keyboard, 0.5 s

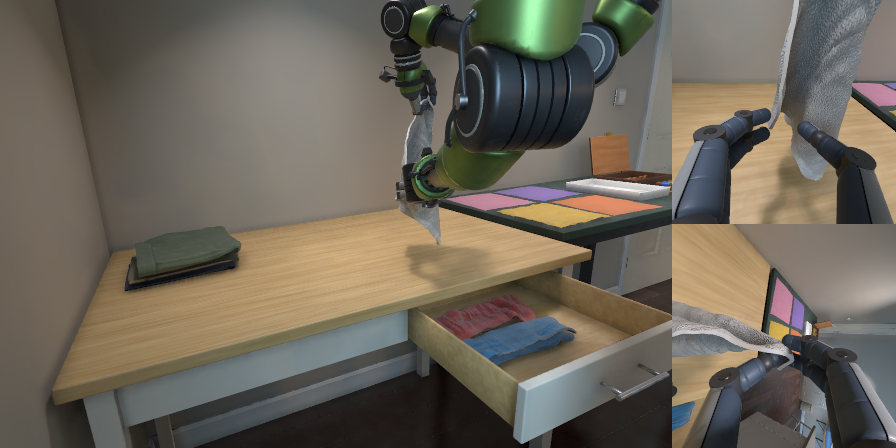R 233 -34 1000, 47 49 73, 34 -87 37, 0, tips 0 -5 142, 12 6 144, -12 8 145. L 186 175 936, -20 26 95, 98 1 20, 29, tips 0 24 145, 12 -23 147, -12 -23 147. Base. Camera 1184, -1 26 97, 100 5 0

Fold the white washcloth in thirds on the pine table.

-
